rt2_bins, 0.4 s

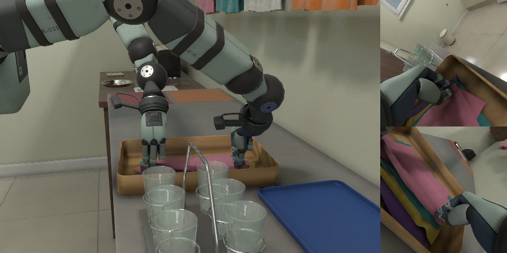R 572 -203 31, 0 0 -100, 15 99 0, 0, tips 13 41 102, 19 38 104, 5 42 104, -8 36 47. L 379 -172 33, 0 -1 -100, 16 99 -1, 0, tips 14 -30 103, 20 -39 104, 5 -34 103, -9 -36 47. Base. Camera 254 -877 342, 28 91 -29, 96 -29 0

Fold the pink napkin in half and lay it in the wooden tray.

0 128 127 128 128 128 128 255 128 128 128 128 128 128 128 128 128 128 128 128 128 128 127 128 128 128 255 128 128 128 128 128 128 128 128 128 128 128 128 128 128 128
